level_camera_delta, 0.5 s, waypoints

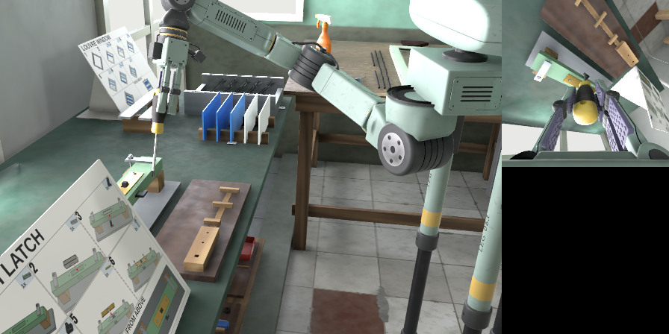R -198 361 1154, -14 93 -35, 50 -24 -83, 32. Base. Camera 1419, 0 41 91, 100 -1 0

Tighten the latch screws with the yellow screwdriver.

R466488490530378528489 B500500500
